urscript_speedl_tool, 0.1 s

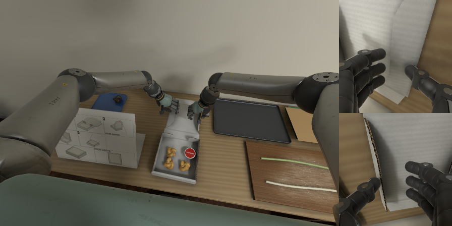R 155 685 468, -10 98 19, -98 -13 17, 37, tips 0 -31 146, 23 23 147, 0 23 147, -23 23 147. L 23 714 530, 49 87 4, -86 48 16, 27, tips 0 23 145, 23 -23 146, 0 -22 146, -23 -22 146. Base. Head 9 54. Camera 746, 0 82 58, 100 0 0

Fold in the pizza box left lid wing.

speedl(in_tool([0.064, 0.011, -0.106, -0.18, 0.03, 0.04]), a=5) # right
rq_move(189) # right
set_thumb([0.000, 0.000, 0.000]) # right
set_index([0.000, 0.000, 0.000]) # right
set_middle([0.000, 0.000, 0.000]) # right
set_ring([0.000, 0.000, 0.000]) # right
speedl(in_tool([0.001, -0.004, 0.001, 0.00, 0.00, 0.00]), a=5) # left
rq_move(180) # left
set_thumb([0.000, 0.010, 0.000]) # left
set_index([0.000, 0.000, 0.000]) # left
set_middle([0.000, 0.000, 0.000]) # left
set_ring([0.000, 0.000, 0.000]) # left
set_base([0.000, 0.000, 0.00])
set_head([0.00, 0.00])
